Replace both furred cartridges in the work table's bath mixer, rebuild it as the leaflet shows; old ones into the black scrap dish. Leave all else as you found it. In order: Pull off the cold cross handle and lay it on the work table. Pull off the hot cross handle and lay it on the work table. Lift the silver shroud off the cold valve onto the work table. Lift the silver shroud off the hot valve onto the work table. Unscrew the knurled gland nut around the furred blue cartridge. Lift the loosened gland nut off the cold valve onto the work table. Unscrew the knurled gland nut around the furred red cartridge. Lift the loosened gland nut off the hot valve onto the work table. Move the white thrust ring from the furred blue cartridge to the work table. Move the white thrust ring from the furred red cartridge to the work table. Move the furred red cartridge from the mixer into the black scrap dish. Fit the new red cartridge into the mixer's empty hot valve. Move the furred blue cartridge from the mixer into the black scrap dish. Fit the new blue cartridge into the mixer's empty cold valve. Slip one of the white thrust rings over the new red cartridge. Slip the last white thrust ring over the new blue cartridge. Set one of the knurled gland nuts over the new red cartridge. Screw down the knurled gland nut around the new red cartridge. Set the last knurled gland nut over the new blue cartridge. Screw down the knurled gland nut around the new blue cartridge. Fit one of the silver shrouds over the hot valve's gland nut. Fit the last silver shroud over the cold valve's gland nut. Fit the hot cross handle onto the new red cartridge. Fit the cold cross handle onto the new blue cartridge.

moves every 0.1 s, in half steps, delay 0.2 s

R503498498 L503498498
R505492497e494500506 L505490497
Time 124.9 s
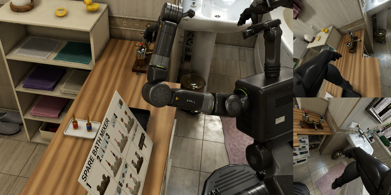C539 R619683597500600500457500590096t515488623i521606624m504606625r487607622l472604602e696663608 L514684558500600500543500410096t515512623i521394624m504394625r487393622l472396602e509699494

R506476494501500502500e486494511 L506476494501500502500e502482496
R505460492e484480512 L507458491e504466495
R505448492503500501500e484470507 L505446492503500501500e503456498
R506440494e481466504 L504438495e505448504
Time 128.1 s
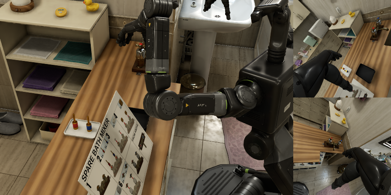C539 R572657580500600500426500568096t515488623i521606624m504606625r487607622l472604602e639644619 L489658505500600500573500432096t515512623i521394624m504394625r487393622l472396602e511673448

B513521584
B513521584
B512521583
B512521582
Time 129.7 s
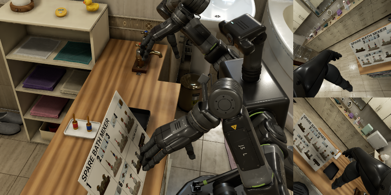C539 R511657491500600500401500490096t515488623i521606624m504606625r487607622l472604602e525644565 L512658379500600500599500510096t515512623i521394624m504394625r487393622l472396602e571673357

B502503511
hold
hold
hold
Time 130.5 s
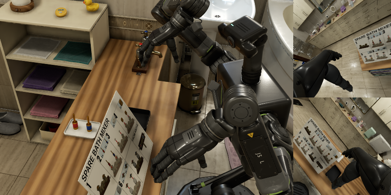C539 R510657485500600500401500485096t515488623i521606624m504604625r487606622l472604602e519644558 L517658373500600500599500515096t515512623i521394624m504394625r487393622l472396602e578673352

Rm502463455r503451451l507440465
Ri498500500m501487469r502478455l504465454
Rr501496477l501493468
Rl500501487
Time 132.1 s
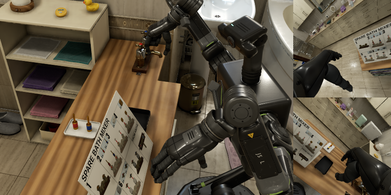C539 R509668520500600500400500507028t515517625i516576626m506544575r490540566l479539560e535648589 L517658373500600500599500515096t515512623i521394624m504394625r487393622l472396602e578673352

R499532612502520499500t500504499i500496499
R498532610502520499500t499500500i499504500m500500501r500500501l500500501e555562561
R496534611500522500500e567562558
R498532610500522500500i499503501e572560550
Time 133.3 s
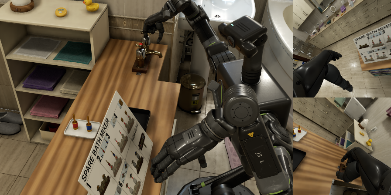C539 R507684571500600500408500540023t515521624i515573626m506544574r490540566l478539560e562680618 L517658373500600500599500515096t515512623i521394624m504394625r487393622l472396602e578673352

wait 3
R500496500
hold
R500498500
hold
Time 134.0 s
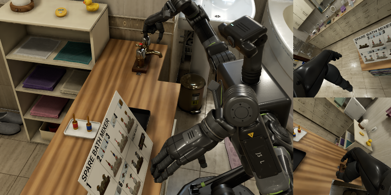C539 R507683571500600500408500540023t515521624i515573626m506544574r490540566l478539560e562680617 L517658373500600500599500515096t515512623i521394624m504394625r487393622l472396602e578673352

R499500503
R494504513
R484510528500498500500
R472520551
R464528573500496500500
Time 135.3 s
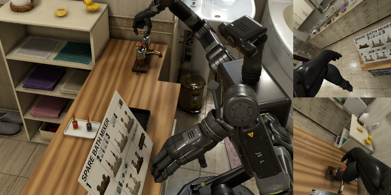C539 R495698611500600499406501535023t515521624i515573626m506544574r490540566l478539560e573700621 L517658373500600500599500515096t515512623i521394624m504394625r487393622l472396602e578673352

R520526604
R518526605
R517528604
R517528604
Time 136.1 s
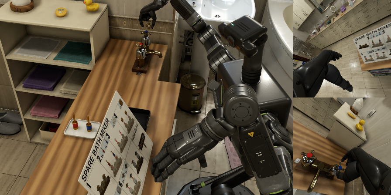C539 R502710655500600499406501535023t515521624i515573626m506544574r490540566l478539560e580707620 L517658373500600500599500515096t515512623i521394624m504394625r487393622l472396602e578673352

R503500512
hold
hold
hold
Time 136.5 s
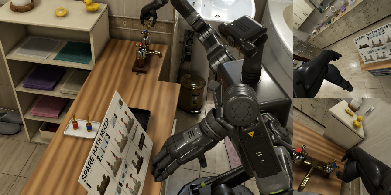C539 R503712662500600499406500535023t515521624i515573626m506544574r490540566l478539560e579706620 L517658373500600500599500515096t515512623i521394624m504394625r487393622l472396602e578673352

hold
R499498498
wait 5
R498496497
hold
hold
hold
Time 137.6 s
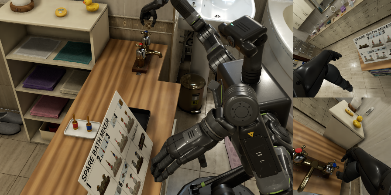C539 R503711661500600500406500535023t515521624i515573626m506544574r490540566l478539560e579706620 L517658373500600500599500515096t515512623i521394624m504394625r487393622l472396602e578673352

R498500497500506500500t500503500i500495499
R497502495500516500500t500505500i500494499
R497506495500526500500i500494500
R495508496500532500500t500501500i500499500
R495508496500534500500t501509498i501491498m500500499r500500499l501500499
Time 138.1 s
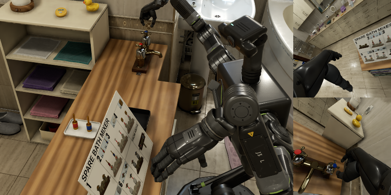C539 R503712661500600500408500540018t515524624i515570625m506544574r490540566l478539560e580707620 L517658373500600500599500515096t515512623i521394624m504394625r487393622l472396602e578673352

R494508494502536499500t500501500i500499500m500499500
R494508494502536499500t501506499i501493499m500500499l500500499
R494508494500536500500t501517495i502483494m500500497r500500497l500500498
R494508494500536500500t499498501i499503501m500500501r500500501l500500501e493502500
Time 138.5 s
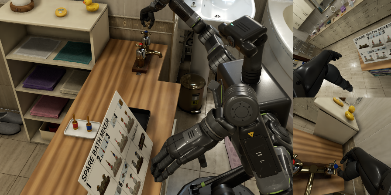C539 R502714661500600500421500561009t516530623i516563624m506543574r490540566l479539559e582707620 L517658373500600500599500515096t515512623i521394624m504394625r487393622l472396602e578673352

R494512494500534500500t499492502m500500502l500500501
R494520494500526500500
R496532498500516500500
R499534498
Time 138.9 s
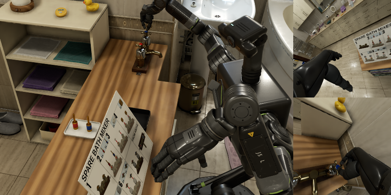C539 R501716660500600500439500579007t515531623i515563625m506543574r490540566l479539559e581707620 L517658373500600500599500515096t515512623i521394624m504394625r487393622l472396602e578673352

R501528497500502500500
R502514499
hold
R499498498
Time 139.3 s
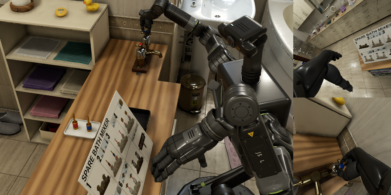C539 R500723659500600500445500584013t515527624i515566626m506544575r490540566l478539560e583708620 L517658373500600500599500515096t515512623i521394624m504394625r487393622l472396602e578673352

hold
Rt500503500i500496500
Rt500505500i501494500
Ri501494500
Rt500504500i500496500
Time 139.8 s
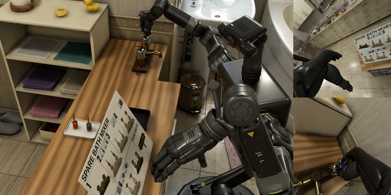C539 R500724659500600500445500584011t515528624i515564626m506544575r490540566l478539560e583708620 L517658373500600500599500515096t515512623i521394624m504394625r487393622l472396602e578673352

Rt500503499i500495498m500500499r500500499
Rt501507498i501491497m500500497r500500497l501500498
Rt501511497i502488496
R501488497t501507498i501493498m500500497r500500497l501500497
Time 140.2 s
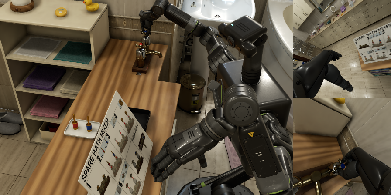C539 R500724659500600500445500584008t515530624i515561626m506544574r490540566l478539560e583708620 L517658373500600500599500515096t515512623i521394624m504394625r487393622l472396602e578673352

R501474497t501505499i501495499m500500497r500500497
R499458498m500500497r500500497l500500498
R499448498m500500497r500500497l500500498
R492448495502494499500t501507498i501493498m500500497l500501498
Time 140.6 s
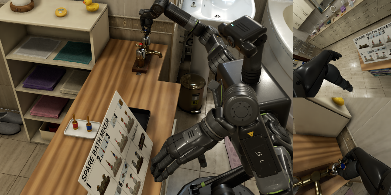C539 R500721659500600500445500584007t515530624i516561626m506544570r490540562l479539556e582708620 L517658374500600500599500515096t515512623i521394624m504394625r487393622l472396602e578673352

R485458490502488499500t501508498m500500497r500501498l500501498
R474482483500478500500t500510497i501491497m500500497r500501498l500501498
R462504479500470500500i501490496m500500497r500501498l500501498
R455520475500464500500t501512497i502489496r500501498
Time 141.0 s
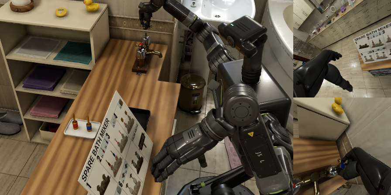C539 R498712658500600500440500580007t515530624i516561626m507544566r490541559l479540554e578704620 L517658373500600500599500515096t515512623i521394624m504394625r487393622l472396602e578673352

R454528474500462500500i502488496m500501498l500501499
R455534475501464502500r499501499l500501499
R455538475501464502500r499501499e490500499
R455540475498462501500e487500498
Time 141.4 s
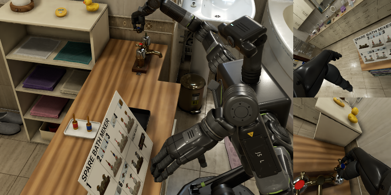C539 R489717653501600500422501562007t515531624i516560625m507545563r490542557l478541552e576702621 L517658373500600500599500515096t515512623i521394624m504394625r487393622l472396602e578673352

R454538474498462501500
R455540475501464502500
R455540475501464502500
R457540474498464501500
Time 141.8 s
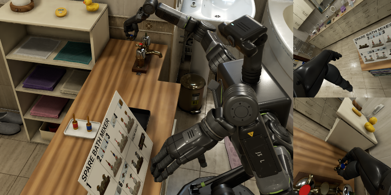C539 R479726648501600500408501539007t515531624i516560625m507545563r490542556l478542551e574701620 L517658373500600500599500515096t515512623i521394624m504394625r487393622l472396602e578673352

R457540474498464501500
R455542475501464502500
R455540475501462502500
R455540475501462502500
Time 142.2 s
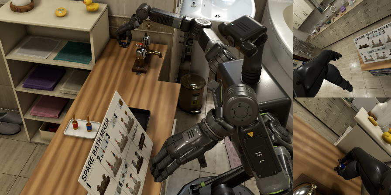C539 R469735643501600500401501513007t515531624i516560625m507545563r490542556l478542551e568697620 L517658373500600500599500515096t515512623i521394624m504394625r487393622l472396602e578673352

R455538475501464502500
R457540474500464500500
R460540475498466501500
R468544482499474503500
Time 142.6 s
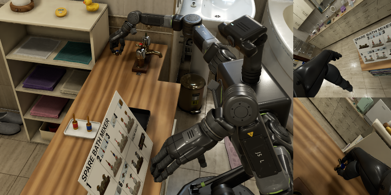C539 R460744638500600501401501486007t515531624i516560625m507545563r490542556l478542551e557691617 L517658373500600500599500515096t515512623i521394624m504394625r487393622l472396602e578673352

R481544488501484502500
R492534495
R499520498500498500500
hold
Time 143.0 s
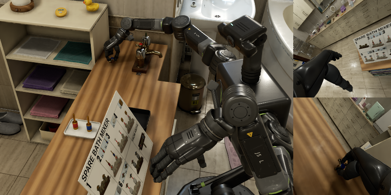C539 R454754635500600500405501469007t515531624i516560625m507545563r490542556l478542551e545691613 L516658373500600500599500515096t515512623i521394624m504394625r487393622l472396602e578673352

hold
R503496498
hold
hold
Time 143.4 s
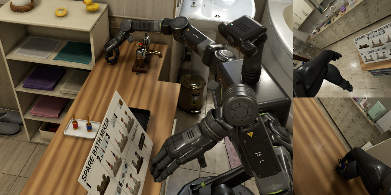C539 R454756635500600500405500469007t515531624i516560625m507545563r490542556l478542551e543692612 L517658373500600500599500515096t515512623i521394624m504394625r487393622l472396602e578673352

hold
hold
hold
R503496501t502513496i502489497
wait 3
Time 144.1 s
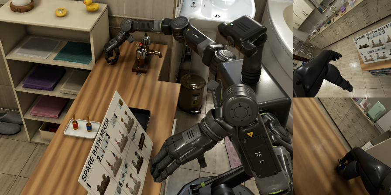C539 R454757635500600500405500469007t515531624i516560625m507545563r490542556l478542551e543692612 L516658373500600500599500515096t515512623i521394624m504394625r487393622l472396602e578673352

Rt501506498i501494498
Rt500499500i500499500
Rt500499500i500501500
Rt500499500i500502500
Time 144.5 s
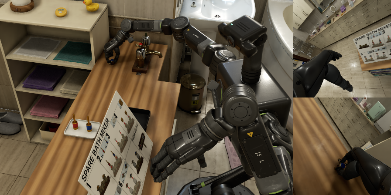C539 R454757635500600500405500469007t516531624i516561626m507545563r490542556l478542551e543692612 L516658373500600500599500515096t515512623i521394624m504394625r487393622l472396602e578673352

Rt500498500i500502500
Rt500497500i499503500
Rt500492500i499509499m500498503r500499502l501498502
Rm500499504r500498506l500499503
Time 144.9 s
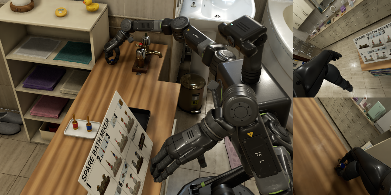C539 R454756635500600500405500469011t515528624i516564626m507545563r490542556l478542551e543692612 L517658373500600500599500515096t515512623i521394624m504394625r487393622l472396602e578673352

Ri500506500m500498507l501498505
Rm500500506l500499504
Rm500500506r500500502l500500503
Rr500500502l500500502
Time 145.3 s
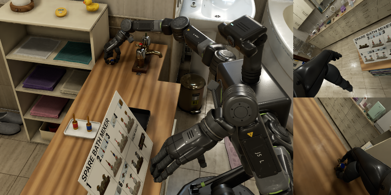C539 R454756635500600500405500469021t515521624i515573625m507543569r490540562l478540556e543692612 L517658373500600500599500515096t515512623i521394624m504394625r487393622l472396602e578673352

R502490499
R502480499m500500501r500500502l501500501
R503458498r500500502l501500501
R505432497
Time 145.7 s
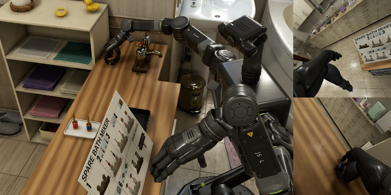C539 R454756635500600500405501469022t515521624i515573626m507543573r490540564l478540558e543692612 L516658373500600500599500515096t515512623i521394624m504394625r487393622l472396602e578673352

R518416494500496500500l500499501
R539414488500492500500
R560416483500488500500
R570418481500486500500
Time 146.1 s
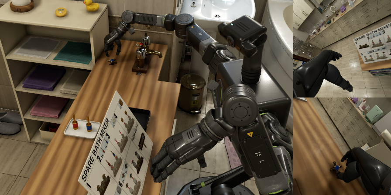C539 R456742635500600500406500467022t515521624i515573626m507543574r490540566l479539559e547689614 L516658373500600500599500515096t515512623i521394624m504394625r487393622l472396602e578673352

R575418481500486500500
R576418478499486498500
R577422477499484498500
R582432477499484498500
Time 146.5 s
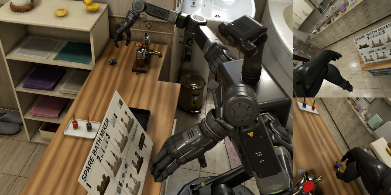C539 R471725631499600501409500459022t515521624i515573626m507543574r490540566l478539560e561692619 L517658373500600500599500515096t515512623i521394624m504394625r487393622l472396602e578673352

R580456478499484498500
R574488479499484498500
R554512484499488498500e531536500
R529524490
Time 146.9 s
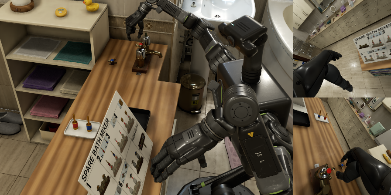C539 R487713627499600501414500449022t515521624i515573626m507543574r490540566l478539560e571698620 L517658373500600500599500515096t515512623i521394624m504394625r487393622l472396602e578673352

R510522494
R501510497499498498500
hold
hold
